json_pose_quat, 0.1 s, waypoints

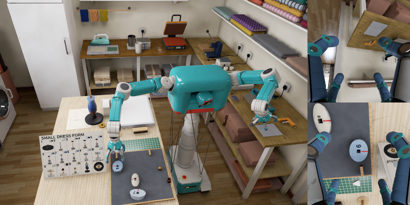R 446 -645 179, 8 -1 -100, -78 -62 -6, 112, tips 0 -63 123, 63 0 123, 0 63 123, -63 0 123. L 474 260 375, -23 59 -77, -48 -76 -44, 84, tips 0 48 123, 49 0 123, 0 -49 123, -49 0 123. Base. Camera 1367 -617 1257, -79 16 -60, 17 98 4
{"right": {"position": [0.446, -0.645, 0.179], "rotation": [0.013, -0.900, 0.434, -0.039], "gripper": 0.112, "thumb": [0.000, -0.063, 0.123], "index": [0.063, 0.000, 0.123], "middle": [0.000, 0.063, 0.123], "ring": [-0.063, 0.000, 0.123]}, "left": {"position": [0.474, 0.260, 0.375], "rotation": [0.282, -0.919, 0.203, 0.186], "gripper": 0.084, "thumb": [0.000, 0.048, 0.123], "index": [0.049, 0.000, 0.123], "middle": [0.000, -0.049, 0.123], "ring": [-0.049, 0.000, 0.123]}, "base": [0.000, 0.000, 0.000]}

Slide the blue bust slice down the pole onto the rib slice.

{"right": {"position": [0.446, -0.646, 0.124], "rotation": [0.012, -0.901, 0.433, -0.036], "thumb": [0.000, -0.062, 0.123]}, "left": {"rotation": [0.280, -0.920, 0.202, 0.185], "gripper": 0.085, "index": [0.050, 0.000, 0.123], "middle": [0.000, -0.050, 0.123]}}
